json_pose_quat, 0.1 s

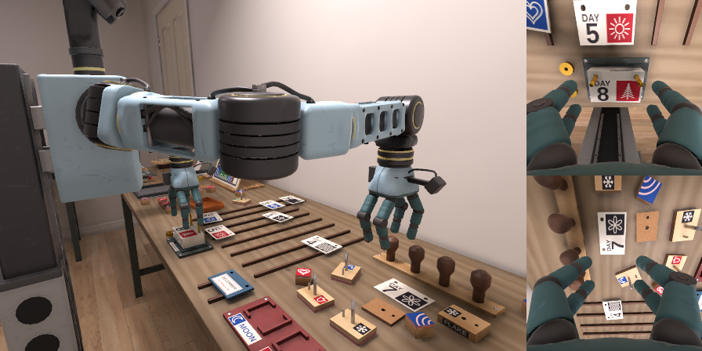R 489 -446 112, 0 1 -100, -100 3 0, 55, tips 19 -36 131, 19 36 131, -19 36 131, -19 -36 131. L 227 -24 83, 0 0 -100, -2 -100 0, 94, tips 19 55 131, 19 -55 131, -19 -55 131, -19 55 131. Base. Camera 7 -795 357, 50 84 -22, 85 -52 -4
{"right": {"position": [0.489, -0.446, 0.112], "rotation": [0.002, -0.696, 0.718, 0.003], "gripper": 0.055, "thumb": [0.019, -0.036, 0.131], "index": [0.019, 0.036, 0.131], "middle": [-0.019, 0.036, 0.131], "ring": [-0.019, -0.036, 0.131]}, "left": {"position": [0.227, -0.024, 0.083], "rotation": [0.001, -1.000, 0.008, 0.000], "gripper": 0.094, "thumb": [0.019, 0.055, 0.131], "index": [0.019, -0.055, 0.131], "middle": [-0.019, -0.055, 0.131], "ring": [-0.019, 0.055, 0.131]}, "base": [0.000, 0.000, 0.000]}

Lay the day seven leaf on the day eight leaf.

{"right": {"position": [0.492, -0.474, 0.077], "rotation": [0.002, -0.696, 0.718, 0.000], "gripper": 0.056}, "left": {"position": [0.253, 0.002, 0.113], "rotation": [0.001, -1.000, 0.024, 0.000], "gripper": 0.095}}
